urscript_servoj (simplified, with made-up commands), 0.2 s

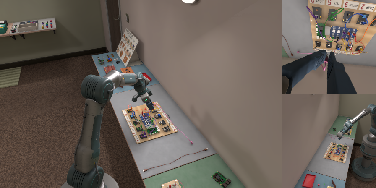R joints -22 21 98 -22 46 68, 613 161 189, 35 -15 -92, 53 85 7, 9. Torso joints 81. Base. Camera -148 -598 1063, 54 61 -58, 73 -68 -3
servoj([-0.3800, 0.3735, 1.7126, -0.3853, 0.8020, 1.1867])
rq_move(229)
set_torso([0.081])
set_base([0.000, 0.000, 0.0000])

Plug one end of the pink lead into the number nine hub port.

servoj([-0.4194, 0.4145, 1.8001, -0.4331, 0.6427, 1.1493])
rq_move(236)
set_base([0.000, 0.000, -0.0001])
